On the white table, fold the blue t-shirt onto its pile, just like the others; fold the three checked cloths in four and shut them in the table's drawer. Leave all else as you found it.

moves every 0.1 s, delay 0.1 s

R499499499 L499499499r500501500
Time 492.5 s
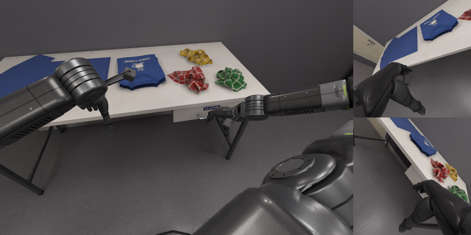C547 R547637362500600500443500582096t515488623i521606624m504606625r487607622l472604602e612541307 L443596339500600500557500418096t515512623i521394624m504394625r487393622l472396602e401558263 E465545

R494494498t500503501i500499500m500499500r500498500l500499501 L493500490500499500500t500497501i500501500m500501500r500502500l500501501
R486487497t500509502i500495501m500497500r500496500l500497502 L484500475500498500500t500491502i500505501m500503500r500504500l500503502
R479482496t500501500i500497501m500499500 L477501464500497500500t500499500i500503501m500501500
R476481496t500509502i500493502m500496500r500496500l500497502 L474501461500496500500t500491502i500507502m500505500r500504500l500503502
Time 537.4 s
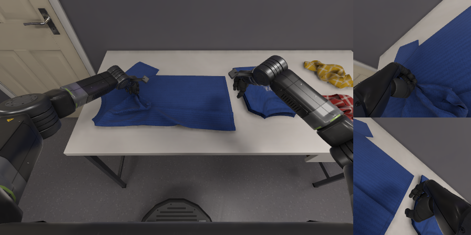C555 R567629375500600500500500600031t514524625i521570626m504570626r488571622l472573609e609589284 L447654396500600500501500400000t516450620i523443626m503443625r488449622l472447609e413580305 E500554

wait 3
Lt502484492i497515494m501508497r500499500
L499499500t501497499i497508497m501504499r500496500l500496500
L499499501t500512503i498499499m501499500r500493500l500494500
L500498502t500514504i498499500r500493500l500494500
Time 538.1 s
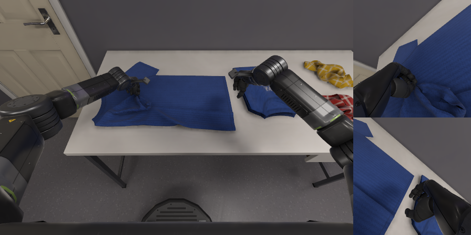C555 R567629375500600500500500600031t514524625i521570626m504570626r488571622l472573609e609589284 L448655396500600500501500400000t515451621i523443626m503443625r488448622l472446609e414580305 E500554

L500498502t500519504i499494500m501494500r500492500l500493500
L499498502t500510502i499497500m500497500r500496500l500496500
L499498501t500508500i500493500m500494500r500493500l500493500
L500498501t500501500i500499500m500499500r500498500l500497500
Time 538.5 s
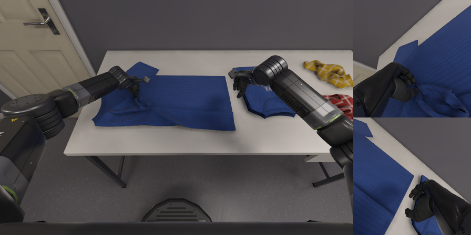C555 R567629375500600500500500600031t514524625i521570626m504570626r488571622l472573609e609589284 L448655397500600500501500400015t515469625i521439625m504438625r488439622l472437609e415580305 E500554

L500498501t500505500i500494500m500494500r500494500l500493500
L500498501t500504500
Lr500496500
hold
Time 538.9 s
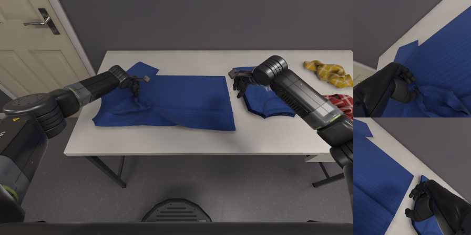C555 R567629375500600500500500600031t514524625i521570626m504570626r488571622l472573609e609589284 L448655398500600500501500400025t515473625i521433625m504433625r488433622l472430609e416580306 E500554

hold
L499499499
hold
hold
L499489504t500502500i500498500m500498500r500498500l500498500
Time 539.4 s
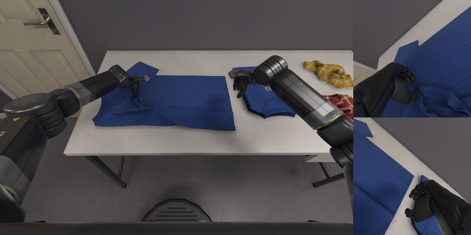C555 R567629375500600500500500600031t514524625i521570626m504570626r488571622l472573609e609589284 L448654398500600500501500400028t515475625i521432625m504432625r488431622l472429609e416580306 E500554

L496480509e504488507
L493473511500498500500m500498500
L491474508500495500500
L489473506500492500500
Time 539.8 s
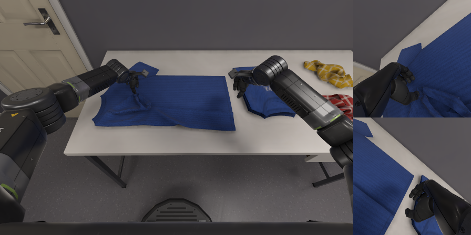C555 R567629375500600500500500600031t514524625i521570626m504570626r488571622l472573609e609589284 L447649402500600500502500400031t515476624i521430625m504430625r488429622l472427609e417576308 E500554

L487474504500491500500
L486473504500491500500
L486476503500492500500
L491483502500495500500
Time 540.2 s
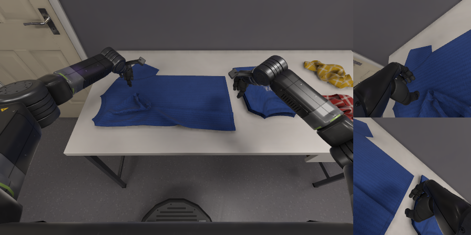C555 R567629375500600500500500600031t514524625i521570626m504570626r488571622l472573609e609589284 L442638404500600500513500401032t515476625i521430625m504430625r488429622l472427609e415572308 E500554

hold
hold
hold
B503500498
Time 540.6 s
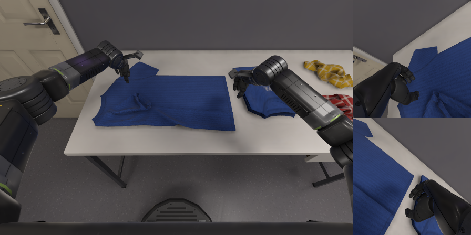C555 R567629375500600500500500600031t514524625i521570626m504570626r488571622l472573609e609589284 L440634405500600500518500402032t515476625i521430625m504430625r488429622l472427609e414570309 E500554

B511500491
B523500481
B534499471
B544499463
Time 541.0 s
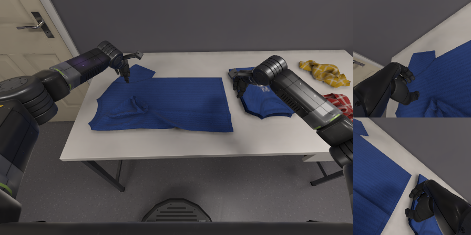C554 R567628377500600500500500600031t514524625i521570626m504570626r488571622l472573609e609589286 L440634406500600501517500402032t515476625i521430625m504430625r488429622l472427609e414570308 E500554

B550499458
B553499456
B552498457
B548498460
